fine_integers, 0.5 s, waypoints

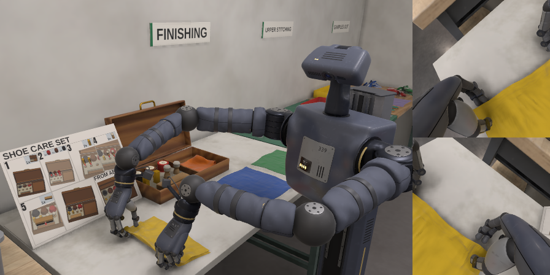R 627 -258 26, -36 -1 -93, 88 35 -34, 29, tips 15 25 124, 23 69 125, 6 69 125, -10 40 66, -22 39 60. L 575 -67 25, -31 -17 -93, -93 -15 34, 29, tips 15 -25 125, 24 -68 125, 6 -69 125, -10 -40 66, -21 -39 60. Base. Camera 980 699 680, -52 -79 -33, -84 54 3
62733,-25847,2642,-16183,-23242,3115,2874,1515,2523,12445,2331,6884,12542,591,6908,12522,-994,3985,6646,-2157,3929,5990,57475,-6709,2539,21435,-17962,-1889,2864,1483,-2490,12484,2355,-6797,12496,618,-6911,12539,-952,-4008,6632,-2131,-3895,5972,0,0,0

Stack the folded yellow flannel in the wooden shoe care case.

63451,-25606,7109,-16627,-24073,1657,2884,1503,2451,12466,2331,6877,12544,588,6899,12518,-998,3986,6650,-2141,3930,6001,58223,-6461,6973,22206,-18872,-722,2855,1486,-2501,12484,2374,-6886,12519,620,-6885,12531,-957,-4008,6642,-2115,-3896,5980,3,0,1
